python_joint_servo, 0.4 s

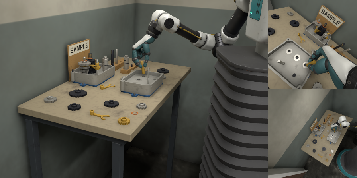R joints 3 36 120 35 -88 34, 421 -323 887, -15 23 -96, 96 -19 -20, 5, tips 15 36 124, 23 54 125, 6 59 125, -11 43 56, -22 42 51. Torso joints 359. Base. Camera 461 963 1261, 0 -93 -36, -100 -1 4
arm.servo_j([0.052, 0.620, 2.095, 0.618, -1.539, 0.589])
arm.gripper.move(0.005)
arm.move_thumb(0.015, 0.036, 0.124)
arm.move_index(0.023, 0.054, 0.125)
arm.move_middle(0.006, 0.059, 0.125)
arm.move_ring(-0.011, 0.043, 0.056)
arm.move_little(-0.022, 0.042, 0.051)
torso.move(0.359)
base.move(0.000, 0.000, 0.000)

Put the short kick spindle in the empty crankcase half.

arm.servo_j([0.000, 0.629, 2.104, 0.614, -1.449, 0.615])
arm.gripper.move(0.000)
arm.move_thumb(0.014, 0.044, 0.122)
arm.move_index(0.023, 0.053, 0.125)
arm.move_middle(0.006, 0.053, 0.123)
